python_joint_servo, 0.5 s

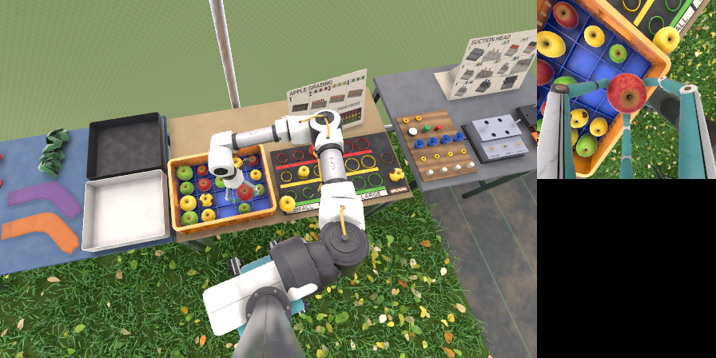R joints 75 29 -98 100 -102 89 80, 391 -66 184, -12 -16 -98, -99 11 10, 68, tips 0 -40 198, 36 21 199, -34 20 199. Torso joints 494. Base. Camera 29 -27 1253, 33 -14 -93, -39 -92 0
arm.servo_j([1.311, 0.504, -1.704, 1.753, -1.784, 1.554, 1.389])
arm.gripper.move(0.068)
arm.move_thumb(0.000, -0.040, 0.198)
arm.move_index(0.036, 0.021, 0.199)
arm.move_middle(-0.034, 0.020, 0.199)
torso.move(0.494)
base.move(0.000, 0.000, 0.000)

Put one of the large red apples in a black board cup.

arm.servo_j([1.349, 0.814, -1.777, 1.843, -1.852, 1.475, 0.956])
arm.gripper.move(0.053)
arm.move_thumb(0.000, -0.014, 0.193)
arm.move_index(0.001, 0.000, 0.189)
arm.move_middle(0.001, 0.000, 0.188)
